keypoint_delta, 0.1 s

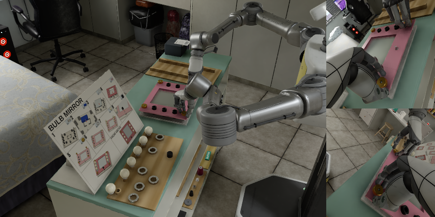R 163 862 1383, -1 100 1, -24 1 -97, 27, tips 15 29 134, 26 72 135, 7 72 136, -11 44 71. L 93 861 1163, 1 100 -1, 51 -1 -86, 27, tips 15 -29 134, 26 -72 135, 6 -72 135, -11 -43 69. Base. Camera 1740, 0 59 81, 100 1 0

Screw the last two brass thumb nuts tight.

R500499499480501504525501494t500500500i500500500r500500500 L500500501517499513478499488t500500501i500501500m500501500r500500501 B500500500
